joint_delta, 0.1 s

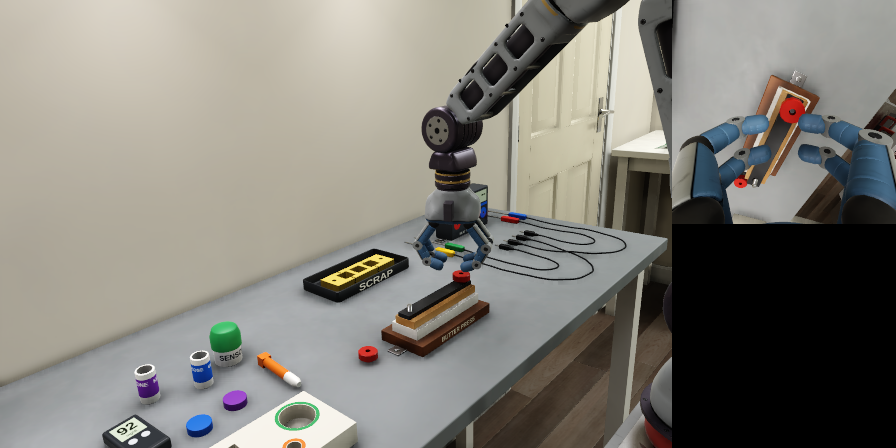R joints 3 10 122 0 47 152, 718 -23 95, 0 0 -100, -90 -43 0, 28, tips 19 -22 131, 18 22 130, -18 23 130, -18 -22 130. Torso joints 362. Base. Camera 189 740 483, 70 -64 -30, -69 -72 -7

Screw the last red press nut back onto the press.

R468501495500506269500t500500500i500500500m500500500r500500500 B500500500
